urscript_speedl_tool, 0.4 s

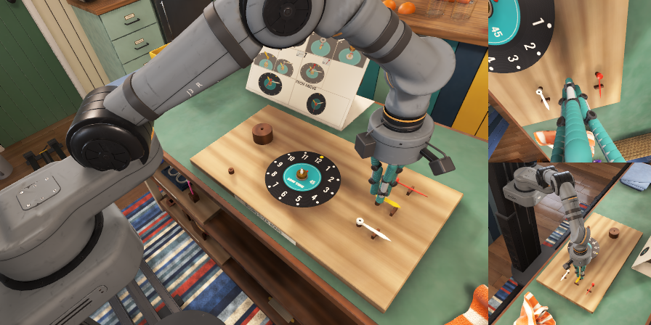R 227 531 400, 2 100 1, 30 -2 95, 12. Base. Camera 1452, -10 70 71, 99 14 0

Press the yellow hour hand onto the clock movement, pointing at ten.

speedl(in_tool([0.069, 0.002, -0.085, -0.36, -0.37, 1.21]), a=5)
rq_move(255)
set_base([0.000, 0.000, 0.000])
